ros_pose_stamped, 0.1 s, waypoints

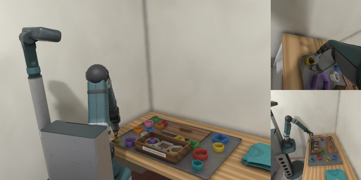R 491 165 55, 2 -5 -100, 92 40 0, 24, tips 15 20 124, 15 74 125, 7 44 74. Camera -779 -575 780, 87 40 -29, 39 -92 -8
pose: {position: {x: 0.4914, y: 0.1649, z: 0.0545}, orientation: {x: 0.548, y: 0.836, z: -0.016, w: 0.022}}
gripper: {position: 0.0240}
thumb: {thumb_x: 0.0149, thumb_y: 0.0201, thumb_z: 0.1243}
index: {index_x: 0.0147, index_y: 0.0743, index_z: 0.1255}
middle: {middle_x: 0.0067, middle_y: 0.0439, middle_z: 0.0737}

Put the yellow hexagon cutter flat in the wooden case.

pose: {position: {x: 0.4896, y: 0.1654, z: 0.0355}, orientation: {x: 0.553, y: 0.833, z: -0.015, w: 0.022}}
gripper: {position: 0.0239}
thumb: {thumb_x: 0.0141, thumb_y: 0.0197, thumb_z: 0.1243}
index: {index_x: 0.0147, index_y: 0.0742, index_z: 0.1255}
middle: {middle_x: 0.0067, middle_y: 0.0439, middle_z: 0.0739}
